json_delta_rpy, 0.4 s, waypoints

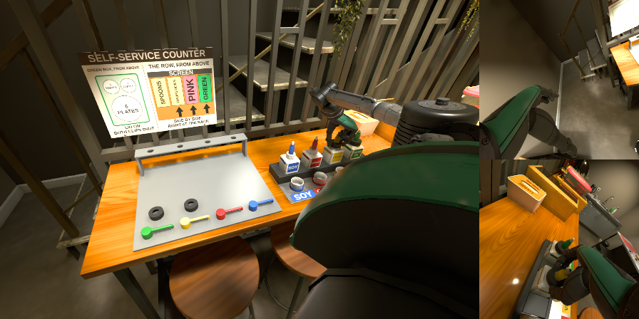R 279 -794 118, -1 -2 -100, -56 -83 2, 37, tips 14 20 124, 24 71 125, 6 72 126, -9 40 59, -21 40 53. L 327 375 537, 0 0 -100, -100 0 0, 96, tips 15 12 123, 21 -106 124, 4 -106 125, -13 -107 122, -28 -104 102. Base. Head -45 36. Camera 68 -62 524, 57 -57 -59, -71 -71 1

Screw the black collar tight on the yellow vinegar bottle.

{"right": {"position": {"x": -0.6, "y": 1.2, "z": -0.8}, "rotation": {"roll": 0.6, "pitch": 0.4, "yaw": 28.3}, "grip": 0.46, "thumb": {"thumb_x": 0.9, "thumb_y": -4.3, "thumb_z": 0.0}, "index": {"index_x": -0.1, "index_y": 4.8, "index_z": 0.1}, "middle": {"middle_x": 0.0, "middle_y": 4.9, "middle_z": 0.0}, "ring": {"ring_x": -0.1, "ring_y": -0.4, "ring_z": 1.3}, "little": {"little_x": 0.0, "little_y": 0.0, "little_z": 0.9}}, "left": {"position": {"x": -1.0, "y": 0.2, "z": 0.2}}, "base": {"forward": -0.1, "left": 0.1, "turn_left": 0.0}}
